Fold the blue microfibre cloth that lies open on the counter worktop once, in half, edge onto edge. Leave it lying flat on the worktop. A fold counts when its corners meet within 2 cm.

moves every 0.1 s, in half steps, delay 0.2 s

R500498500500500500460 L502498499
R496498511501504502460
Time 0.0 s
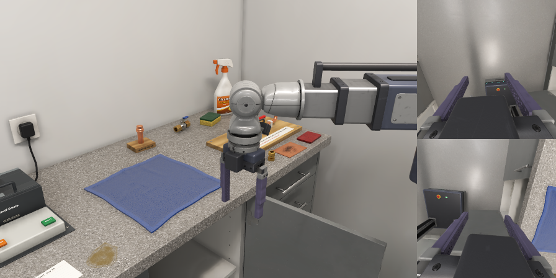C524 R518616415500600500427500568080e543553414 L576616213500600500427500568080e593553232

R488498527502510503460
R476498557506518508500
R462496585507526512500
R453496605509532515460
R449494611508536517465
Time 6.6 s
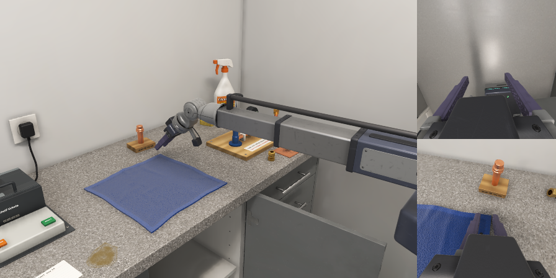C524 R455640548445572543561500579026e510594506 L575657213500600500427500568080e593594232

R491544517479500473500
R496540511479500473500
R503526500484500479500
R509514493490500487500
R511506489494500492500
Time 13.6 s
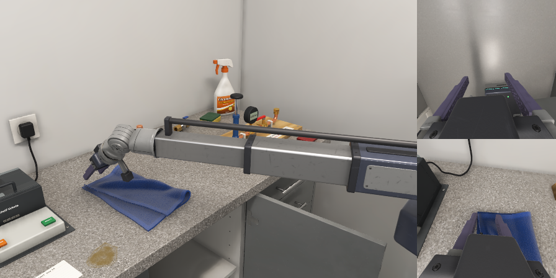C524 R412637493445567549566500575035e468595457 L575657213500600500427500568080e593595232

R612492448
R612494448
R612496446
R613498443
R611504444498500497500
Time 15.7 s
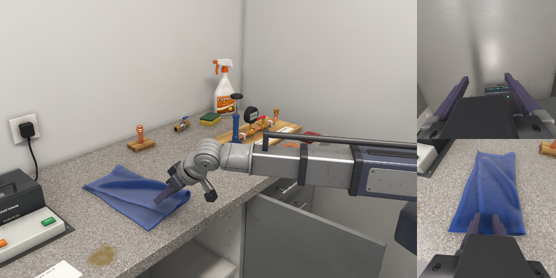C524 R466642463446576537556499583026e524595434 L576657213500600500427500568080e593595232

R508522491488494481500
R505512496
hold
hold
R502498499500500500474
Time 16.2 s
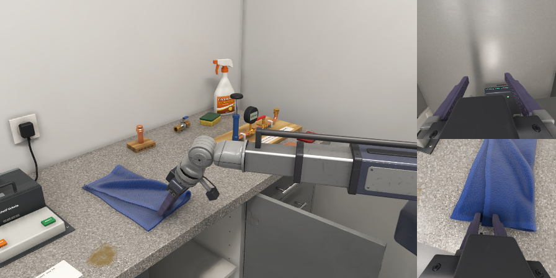C524 R468648460455586525550501587026e521595438 L576657213500600500427500568080e593595232

hold
hold
hold
hold
hold
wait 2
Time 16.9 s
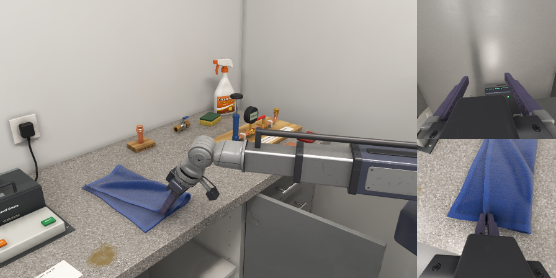C524 R468648460455586525550501587003e521595438 L576657213500600500427500568080e593595232

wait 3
R500490500504502505500
R498480501507504512500
R496462501514504525500
R492446503520506532500
R490434503524506537500
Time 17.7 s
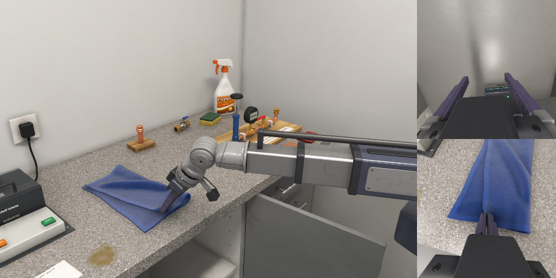C524 R468647460452583528551501586003e522595437 L576657213500600500427500568080e593595232

R485428507524508537500
R479424509524508537500
R471418512524508537500
R464416515524510537500
R458422508523512533500
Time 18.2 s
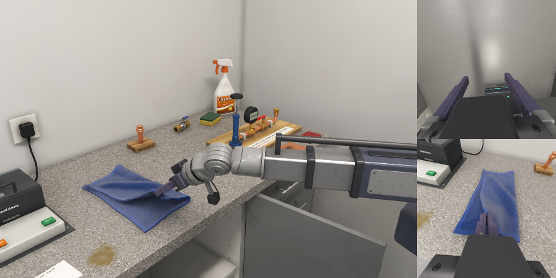C524 R464632461433559545556500583003e530595429 L576657213500600500427500568080e593595232

R460462475509516515500
R472510441496520495500
R492550431481518479500
R506568442475512471500
R513562462476508473500
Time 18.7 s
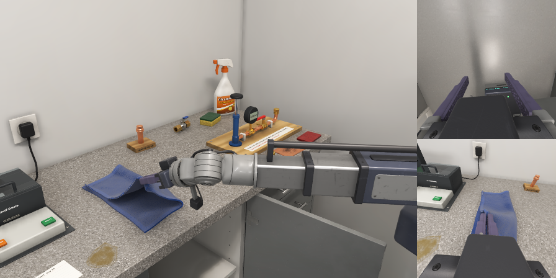C524 R456624456432546557565501576003e525595420 L576657213500600500427500568080e593595232

R510546474481504479500
R506524485489502489500
hold
hold
hold
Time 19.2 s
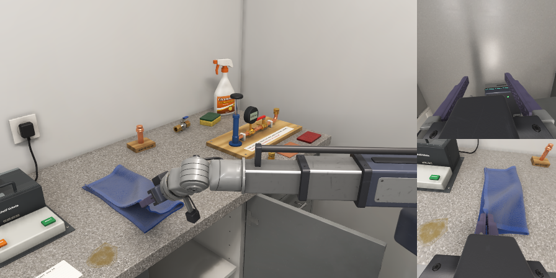C524 R457635449444564552568501573003e518595415 L576657213500600500427500568080e593595232

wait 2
R501510484495500494500
R499526470489500486500
R498544468482502476500
R498550478476502473500
R498544491478500474500
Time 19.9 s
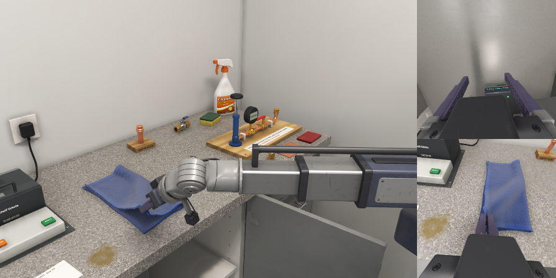C524 R457638446447569549568500573003e516595414 L576657213500600500427500568080e593595232

R500530497482500484539
R502514499490500490500
hold
hold
hold
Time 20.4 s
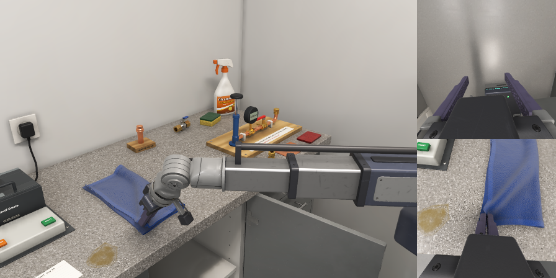C524 R457646444459582539568500573004e508595417 L575657213500600500427500568080e593595232

hold
hold
hold
hold
hold
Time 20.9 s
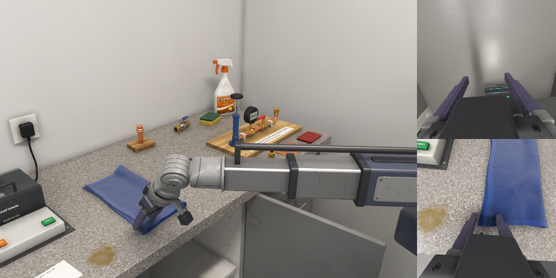C524 R457646444459582539569500573042e507595417 L575657213500600500427500568080e593595232

R502486499505500506500
R502472496511500514500
R503456490520500522500
R507446479525500526538
R524442456525500526500
R544444433521500524500
R559450419519500521500
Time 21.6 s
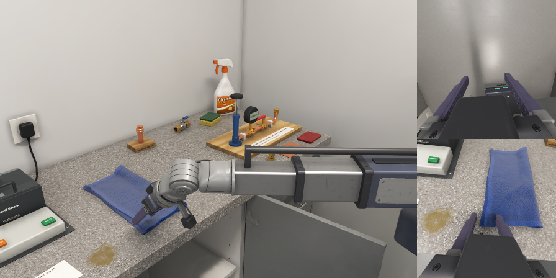C524 R457640442450573547569500573042e513595412 L576657213500600500427500568080e593595232

R563454418516500518500
R554464433513500513500
R539474452509500508500
R520486474504500505500
hold
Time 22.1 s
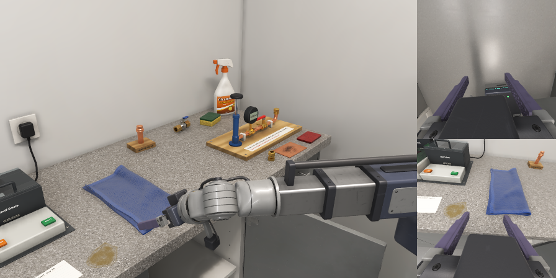C524 R469630425440556557569500573079e531595393 L576657213500600500427500568080e593595232

hold
hold
hold
hold
hold
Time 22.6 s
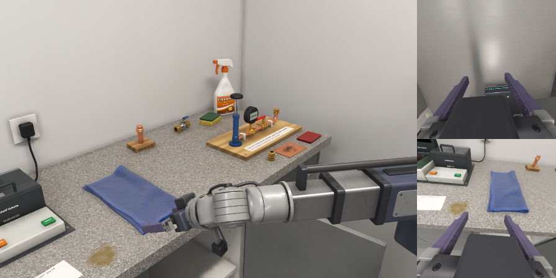C524 R471628422438553558569500573080e534595390 L576657213500600500427500568080e593595232

hold
hold
hold
hold
hold
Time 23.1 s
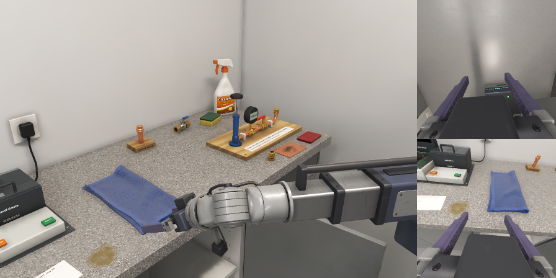C524 R471628422438553558569500573080e534595390 L576657213500600500427500568080e593595232

done
